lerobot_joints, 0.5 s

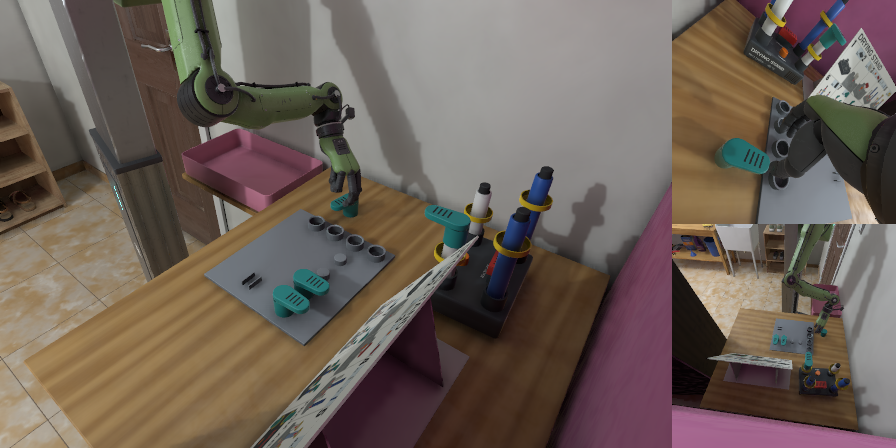R joints -21 35 103 -95 100, 255 -442 94, -14 4 -99, -7 -100 -3, 49, tips 15 15 124, 24 79 125, 6 79 125, -10 40 66. Torso joints 894. Base. Camera -266 -1118 662, 47 63 -61, 80 -60 0
{"j1.pos": -20.6, "j2.pos": 35.0, "j3.pos": 102.7, "j4.pos": -94.8, "j5.pos": 100.1, "grip.pos": 51, "thumb_x.pos": 15.3, "thumb_y.pos": 14.6, "thumb_z.pos": 124.2, "index_x.pos": 23.9, "index_y.pos": 78.7, "index_z.pos": 124.9, "middle_x.pos": 6.4, "middle_y.pos": 79.2, "middle_z.pos": 125.0, "ring_x.pos": -9.7, "ring_y.pos": 39.9, "ring_z.pos": 66.1, "t1.pos": 894.3, "forward.pos": 0.0, "left.pos": 0.0, "turn_left.pos": 0.0}

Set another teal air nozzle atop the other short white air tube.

{"j1.pos": -23.6, "j2.pos": 36.9, "j3.pos": 107.8, "j4.pos": -88.7, "j5.pos": 95.8, "grip.pos": 52, "thumb_x.pos": 15.4, "thumb_y.pos": 14.5, "thumb_z.pos": 124.2, "index_x.pos": 23.9, "index_y.pos": 78.9, "index_z.pos": 124.9, "middle_x.pos": 6.4, "middle_y.pos": 79.3, "middle_z.pos": 124.9, "ring_x.pos": -9.7, "ring_y.pos": 39.9, "ring_z.pos": 66.2, "t1.pos": 894.3, "forward.pos": 0.0, "left.pos": 0.0, "turn_left.pos": -0.1}
